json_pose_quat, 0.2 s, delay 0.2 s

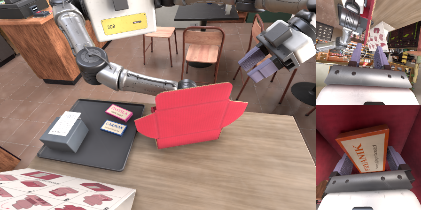R 539 120 888, -1 -11 -99, 100 -9 0, 89. L 646 256 1195, -10 -70 -71, 99 -9 -5, 35. Camera 917 -16 1434, -68 10 -72, 23 97 -8
{"right": {"position": [0.539, 0.120, 0.888], "rotation": [0.037, 0.739, 0.672, -0.041], "gripper": 0.089}, "left": {"position": [0.646, 0.256, 1.195], "rotation": [0.240, 0.676, 0.630, -0.297], "gripper": 0.035}}

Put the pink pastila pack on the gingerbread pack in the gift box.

{"right": {"position": [0.539, 0.120, 0.897]}}
